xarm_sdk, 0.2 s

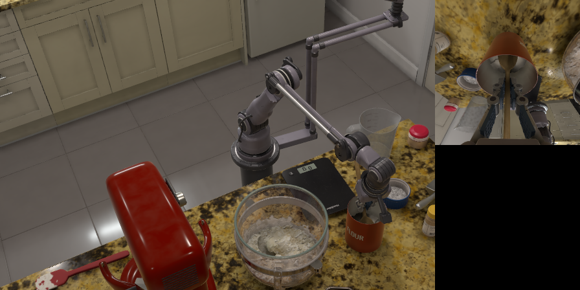R 457 167 1044, -31 5 -95, -10 -99 -1, 10. Camera 1372 -409 2345, -70 14 -70, 29 95 -9
arm.set_servo_cartesian([457.4, 167.2, 1044.1, -179.1, 18.5, -5.5])
arm.set_gripper_position(76)

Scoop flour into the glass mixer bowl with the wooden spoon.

arm.set_servo_cartesian([458.0, 167.2, 1042.4, -179.0, 16.0, -5.5])
arm.set_gripper_position(0)
